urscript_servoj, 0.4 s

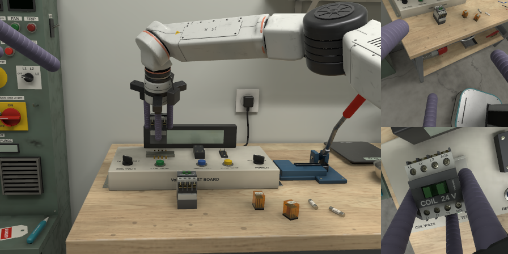R joints 114 39 56 59 70 89 7, 810 -451 140, 26 -26 -93, -29 -94 18, 53. L joints 156 42 35 111 19 -48 146, 556 40 333, 13 -83 -54, -86 -36 35, 116. Torso joints 720. Camera 113 225 389, 63 -73 -24, -75 -66 2
servoj([1.9951, 0.6738, 0.9856, 1.0284, 1.2249, 1.5468, 0.1177]) # right
rq_move(139) # right
servoj([2.7313, 0.7345, 0.6073, 1.9343, 0.3327, -0.8462, 2.5430]) # left
rq_move(0) # left
set_torso([0.720])

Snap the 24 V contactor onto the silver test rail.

servoj([1.9739, 0.6697, 0.9872, 0.9887, 1.2309, 1.5277, 0.0872]) # right
rq_move(166) # right
servoj([2.7324, 0.7351, 0.6071, 1.9355, 0.3325, -0.8462, 2.5431]) # left
